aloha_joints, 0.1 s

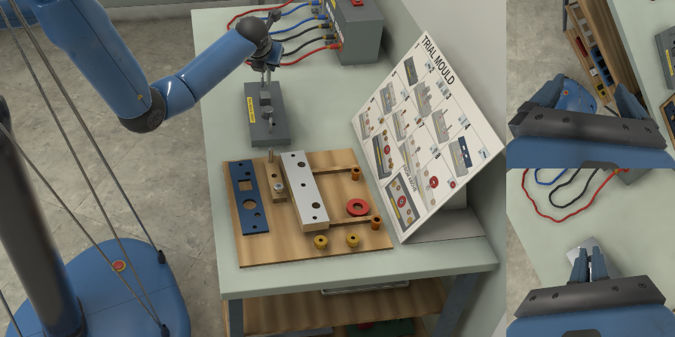R joints -22 13 89 17 -67 153, 581 57 127, 43 47 -77, 74 -67 0, 10. L joints 6 -61 143 -2 -52 -147, 200 234 124, 49 7 -87, 55 -80 24, 94. Torso joints 805. Base. Camera 34 -1085 968, 29 66 -69, 92 -40 0
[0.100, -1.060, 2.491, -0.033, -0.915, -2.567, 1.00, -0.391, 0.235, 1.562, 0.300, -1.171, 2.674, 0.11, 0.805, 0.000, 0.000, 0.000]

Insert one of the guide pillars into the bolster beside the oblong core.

[0.061, -1.062, 2.491, -0.056, -0.915, -2.519, 1.00, -0.400, 0.256, 1.441, 0.333, -1.075, 2.621, 0.00, 0.805, 0.000, 0.000, 0.000]
